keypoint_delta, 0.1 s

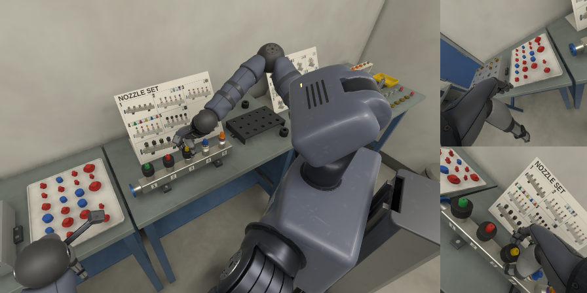R -122 636 626, 0 100 0, -69 0 72, 49, tips 15 15 124, 24 79 126, 7 79 126, -10 40 63, -21 40 56. L -360 593 208, 0 100 0, 83 0 -56, 96, tips 15 12 123, 21 -106 124, 4 -106 125, -13 -107 122, -28 -104 102. Base. Camera 761, 1 70 71, 100 -1 0

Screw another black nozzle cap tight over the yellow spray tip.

R501500501513500529487500471t500500500i500499500m500500500r500500502l500499502 L500500500 B500500500
